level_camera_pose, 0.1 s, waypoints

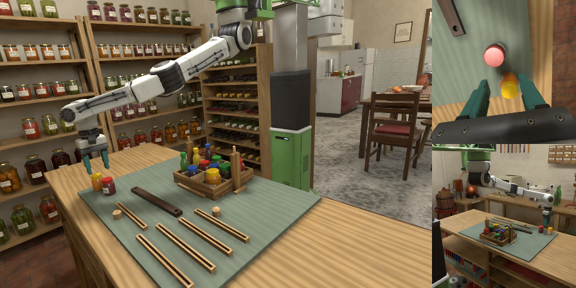R -483 317 858, 0 100 0, -74 0 -67, 53. Base. Camera 430, -3 29 96, 100 9 0
R379579465500600500426500433053 B500500500

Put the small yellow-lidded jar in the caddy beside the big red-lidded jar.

R379579464500600500426500433053 B500454499
